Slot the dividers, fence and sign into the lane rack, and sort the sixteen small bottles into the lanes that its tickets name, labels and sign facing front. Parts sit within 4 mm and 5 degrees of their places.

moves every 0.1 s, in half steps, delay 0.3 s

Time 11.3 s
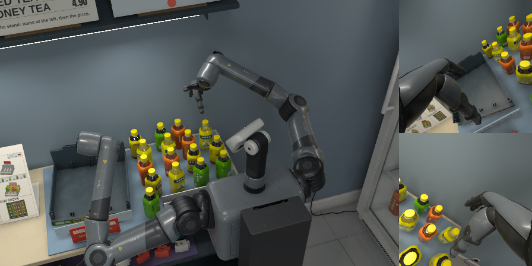C542 R498797634501600500473500596096t517487622i529606624m506607625r482607621e588778594 L408802552500600499527499404096t517513622i529394623m506393625r482393621e420814463

hold
R509502498
R521504493
R545510489
R575516485
R599520478
R611522474
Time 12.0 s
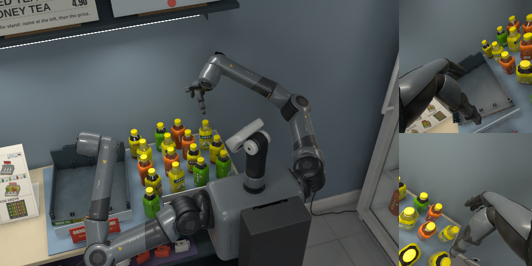C542 R502799632501600500473500596096t517487622i529606623m506607625r482607621e593779594 L408802552501600499527499404096t517513622i529394623m506393625r482393621e420814463

R616524471
R616526471
R615526473
R615526473
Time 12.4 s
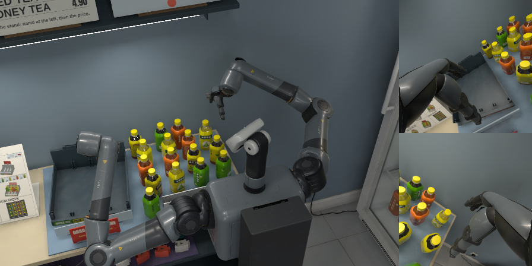C542 R522803628500600501473499596096t517487622i529606623m506607625r482607621e610782592 L408802552501600499527499404096t517513622i529394623m506393625r482393621e420814463

R616524471
R618524473
R611524474
R602522476
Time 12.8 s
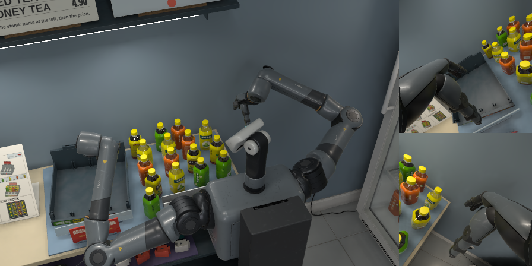C542 R547809622500600501473499596096t517487622i529606623m506607625r482607621e635784580 L408802552501600499527499404096t517513622i529394623m506393625r482393621e420814463

R596520478
R593520478
R584518480
R564512486
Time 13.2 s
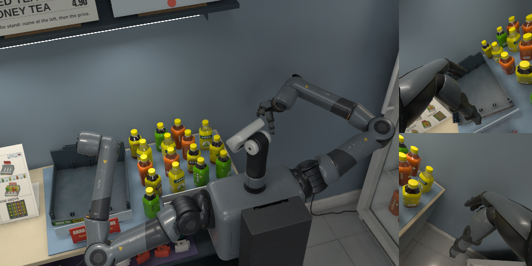C542 R570814616501600500473500596096t517487622i529606623m506607625r482607621e654776554 L409802552500600499527499404096t517513622i529394623m506393625r482393621e420814463

R539506494
R518504500500502500500
R504502502
hold
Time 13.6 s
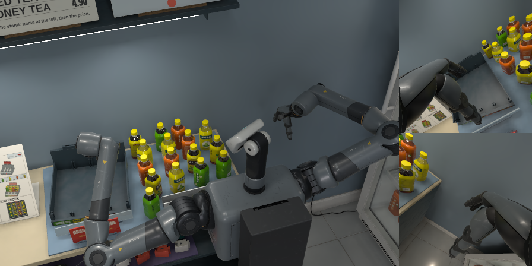C542 R586817612501600500473500596096t517487622i529606623m506607625r482607621e654756527 L408802552501600500527499404096t517513622i529394623m506393625r482393621e420814463

hold
hold
hold
hold
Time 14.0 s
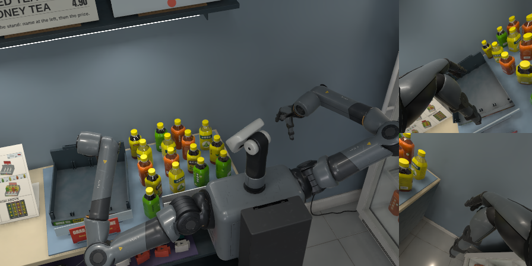C542 R587817612501600500473500596096t517487622i529606623m506607625r482607621e653755524 L408802552500600499527499404096t517513622i529394623m506393625r482393621e420814463

Lr501513502
Lr504545493
Lr505560469
Lr503547451
Lr501521456
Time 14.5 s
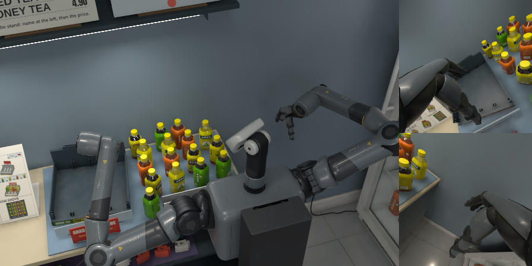C542 R587817612501600500474500596096t517487622i529606623m506607625r482607621e653755524 L408802552500600499527499404096t517513622i529394623m506393625r483402622e420814463

hold
Lr500500492
Lr500500497
R500496500 L500496500
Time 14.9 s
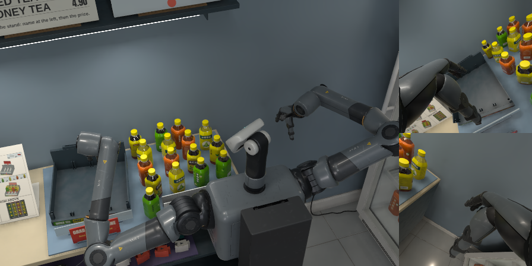C542 R587817612501600500474500596096t517487622i529606623m506607625r482607621e653755524 L408802552500600499527499404096t517513622i529394623m506393625r487460572e420814463

R500490500e502492499 L500490500r500500499e500490500
R500482500e500480500 L500480500e500480500
R500474500e500470500 L502472499e502472499
R502464499e500464500 L502466499e500466500
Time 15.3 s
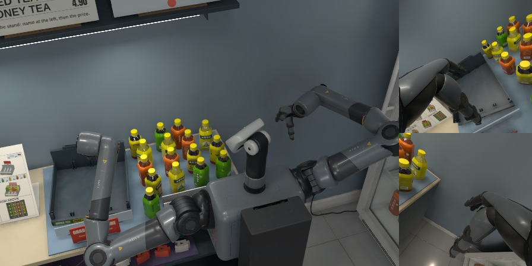C542 R587817612501600500474500596096t517487622i529606623m506607625r482607621e653755524 L408801552500600499527499404096t517513622i529394623m506393625r487460567e420814463

R502456499e502460499 L500458500e500460500
R500450500e502458499 L500450500e498452501
R500450500e499458498 L500448500e497452503
R500456500e499460498 L500456500e498458501
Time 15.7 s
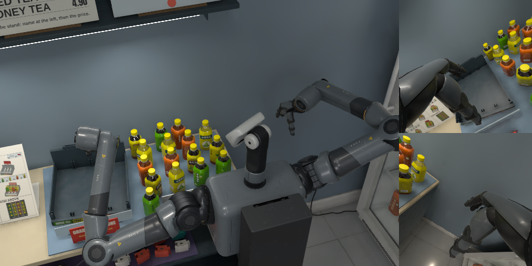C542 R587810612501600500474500596096t517487622i529606623m506607625r482607621e653750524 L408795552500600499527499404096t517513622i529394623m506393625r487460567e420808463

R500460500e500462500 L500460500e500462500
R500462500e501462502 L500464500e502462499
R500462500e500460500 L500462500e500460500
R500462500e500460500 L500462500e500462500
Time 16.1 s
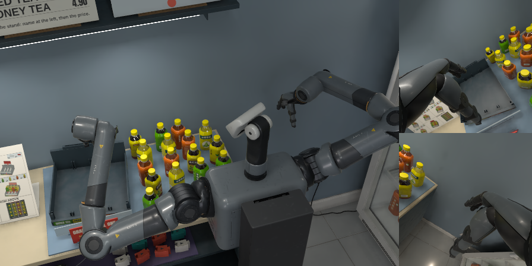C542 R587799612501600500473500596096t517487622i529606623m506607625r482607621e653739524 L408783552500600499527499404096t517513622i529394623m506393625r487460567e420796464

R500458500e500460500 L500458500e500460500
R500460500e500460500 L500460500e500460500
R500462500e500460500 L500462500e500462500
R500462500e500460500 L500462500e500462500
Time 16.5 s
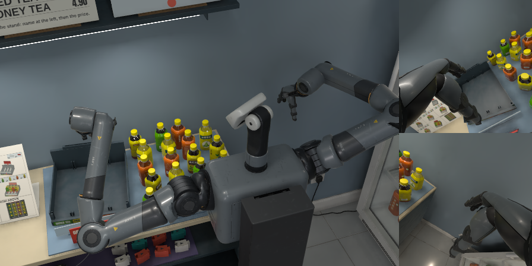C542 R587790612501600500474500596096t517487622i529606623m506607625r482607621e653730524 L408775552500600499527499404096t517513622i529394623m506393625r487460567e420787464

R500458500e500460500 L500458500e500460500
R500458500e502460499 L502458499e500460500
R500462500e500460500 L502460499e502460499
R500464500e500460500 L500462500e502462499
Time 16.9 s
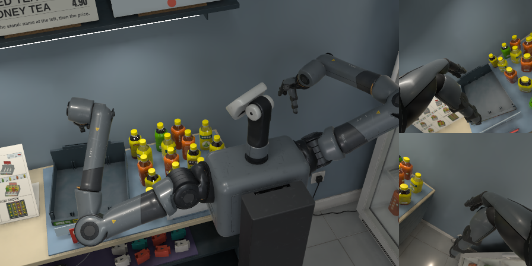C542 R587781612501600500474500596096t517487622i529606623m506607625r482607621e653721524 L408766552500600499527499404096t517513622i529394623m506393625r487460567e420779464

R500460500e502460499 L500460500e500460500
R500460500e502460499 L500462500e500460500
R500460500e500460500 L500460500e500460500
R500460500e500460500 L500460500e500460500
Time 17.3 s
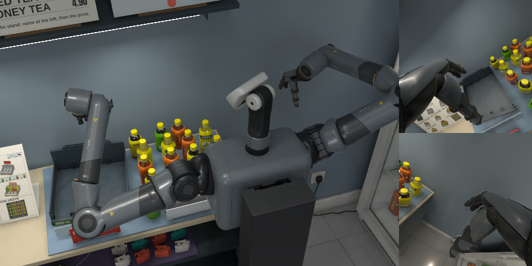C542 R587773612501600500474500596096t517487622i529606623m506607625r482607621e653713524 L408757552500600499527499404096t517513622i529394623m506393625r487460567e420770464

R500460500e500460500 L500460500e500460500
R502462499e502460499 L500462500e500462500
R502458499e502458499 L500458500e500460500
R500454500e500456500 L500454500e500456500
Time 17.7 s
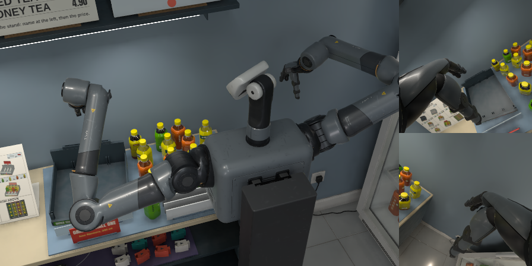C542 R587764612501600500474500596096t517487622i529606623m506607625r482607621e653704524 L408749552500600499527499404096t517513622i529394623m506393625r487460567e420761464

R500456500e500456500 L500456500e500456500
R500460500e500458500 L500460500e502460499
R500466500e500458500 L500466500e502464496
R500474500e500462503 L500474500e503468495
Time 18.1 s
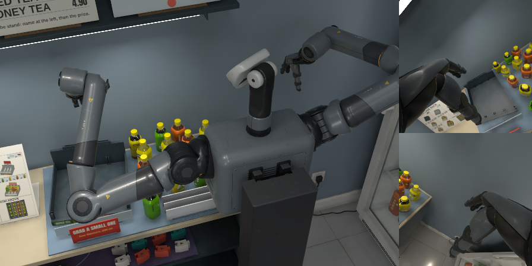C542 R587756612501600500474500596096t517487622i529606623m506607625r482607621e653697524 L408740552500600499527499404096t517513622i529394623m506393625r487460567e420754464

R500482500e501474502 L500482500e503480497
R500490500 L500490500e500490500
hold
L500498500
